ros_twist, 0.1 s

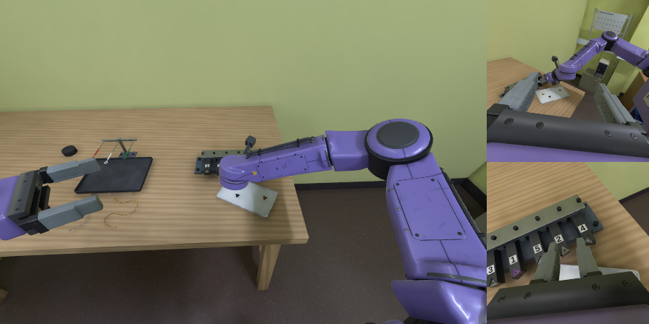R 618 -151 71, 67 -34 -66, -45 -89 0, 30. L 420 192 311, 27 -96 -7, -96 -27 3, 94. Camera 130 -18 598, 69 -16 -71, -23 -97 0

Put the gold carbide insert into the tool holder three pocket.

right_twist: {linear: {x: -0.033, y: 0.081, z: -0.010}, angular: {x: -0.02, y: -0.08, z: 0.67}}
right_gripper: {position: 0.030}
left_twist: {linear: {x: 0.000, y: 0.000, z: 0.000}, angular: {x: 0.00, y: 0.00, z: 0.00}}
left_gripper: {position: 0.094}
